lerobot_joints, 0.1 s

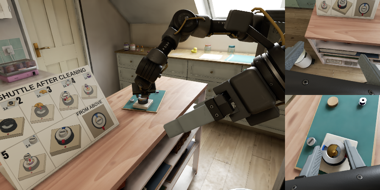R joints 100 -11 -143 65 -83 8 56, 623 -226 919, 18 -68 -71, -97 -25 0, 46. L joints 4 122 0 144 -27 -13 -63, 452 358 1155, 73 -25 -63, -46 -86 -20, 110. Torso joints 734. Base. Camera 488 621 1318, 14 -90 -42, -99 -13 -5
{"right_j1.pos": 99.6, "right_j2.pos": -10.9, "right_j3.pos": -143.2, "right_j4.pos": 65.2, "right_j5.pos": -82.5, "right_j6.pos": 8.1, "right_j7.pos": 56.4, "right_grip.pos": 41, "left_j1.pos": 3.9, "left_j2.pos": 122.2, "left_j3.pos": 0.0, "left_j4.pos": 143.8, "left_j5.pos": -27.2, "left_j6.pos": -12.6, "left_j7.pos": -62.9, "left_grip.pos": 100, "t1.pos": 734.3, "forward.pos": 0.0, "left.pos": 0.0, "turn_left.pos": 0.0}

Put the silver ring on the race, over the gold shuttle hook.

{"right_j1.pos": 98.7, "right_j2.pos": -11.1, "right_j3.pos": -143.5, "right_j4.pos": 64.4, "right_j5.pos": -82.2, "right_j6.pos": 7.8, "right_j7.pos": 56.5, "right_grip.pos": 32, "left_j1.pos": 3.9, "left_j2.pos": 122.2, "left_j3.pos": 0.0, "left_j4.pos": 143.8, "left_j5.pos": -27.2, "left_j6.pos": -12.6, "left_j7.pos": -62.9, "left_grip.pos": 100, "t1.pos": 734.4, "forward.pos": 0.0, "left.pos": 0.0, "turn_left.pos": 0.0}
